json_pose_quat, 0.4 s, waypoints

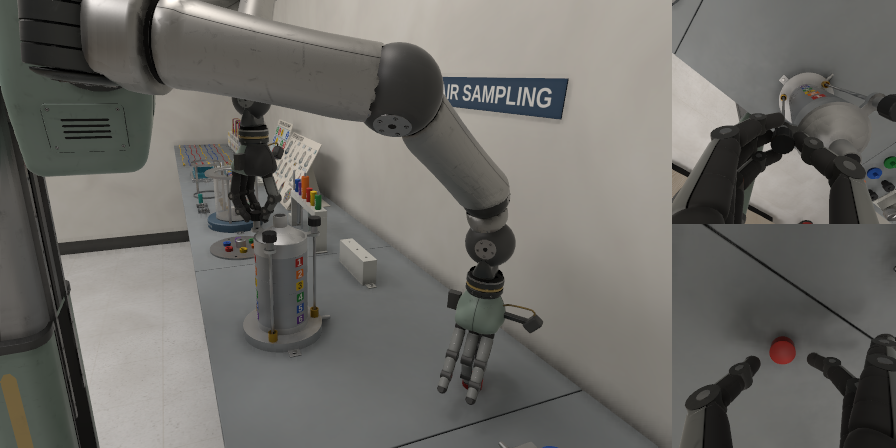R 622 -294 44, 1 -1 -100, -81 -59 0, 53, tips 0 -37 145, 23 98 133, 0 34 146, -23 99 132. L 313 62 251, 0 0 -100, 61 -79 0, 21, tips 0 19 145, 23 -9 144, 0 -20 147, -23 -8 144. Base. Camera 152 -817 527, 34 88 -32, 93 -36 2
{"right": {"position": [0.622, -0.294, 0.044], "rotation": [0.001, 0.890, -0.455, 0.004], "gripper": 0.053, "thumb": [0.000, -0.037, 0.145], "index": [0.023, 0.098, 0.133], "middle": [0.000, 0.034, 0.146], "ring": [-0.023, 0.099, 0.132]}, "left": {"position": [0.313, 0.062, 0.251], "rotation": [0.000, -0.946, -0.325, -0.002], "gripper": 0.021, "thumb": [0.000, 0.019, 0.145], "index": [0.023, -0.009, 0.144], "middle": [0.000, -0.020, 0.147], "ring": [-0.023, -0.008, 0.144]}, "base": [0.000, 0.000, 0.000]}

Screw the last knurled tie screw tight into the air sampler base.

{"right": {"position": [0.622, -0.294, 0.045], "gripper": 0.054, "thumb": [0.000, -0.036, 0.145], "index": [0.023, 0.102, 0.129], "middle": [0.000, 0.035, 0.147], "ring": [-0.023, 0.103, 0.128]}, "left": {"position": [0.309, 0.061, 0.252], "rotation": [0.000, -0.991, 0.132, 0.003], "gripper": 0.006, "thumb": [0.000, 0.005, 0.140], "index": [0.023, -0.010, 0.144], "middle": [0.000, -0.007, 0.143], "ring": [-0.023, -0.009, 0.144]}}
